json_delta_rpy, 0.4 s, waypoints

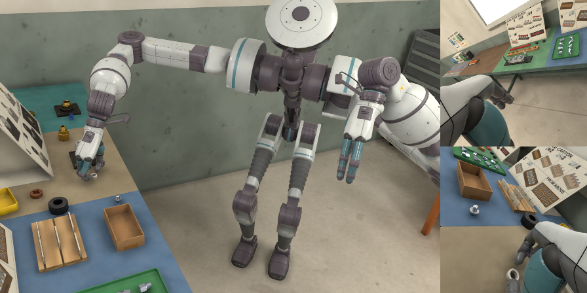R 666 -542 808, -1 0 -100, 100 3 -1, 16, tips 24 33 133, 26 83 134, 9 54 91. L 619 256 1081, 0 0 -100, -100 0 0, 119, tips 21 14 152, 30 -130 154, 6 -130 154. Base. Camera 1646 207 1675, -82 -25 -52, -34 94 8

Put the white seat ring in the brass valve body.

{"right": {"position": {"x": -0.1, "y": 0.2, "z": -4.1}, "rotation": {"roll": 0.0, "pitch": -0.1, "yaw": 0.0}, "grip": 0.15, "thumb": {"thumb_x": 0.0, "thumb_y": -2.0, "thumb_z": 0.7}, "index": {"index_x": -0.3, "index_y": 2.1, "index_z": 0.8}, "middle": {"middle_x": 0.2, "middle_y": 0.1, "middle_z": 1.6}}, "left": {"position": {"x": 0.0, "y": 0.1, "z": 0.0}}, "base": {"forward": 0.0, "left": -0.1, "turn_left": 0.0}}
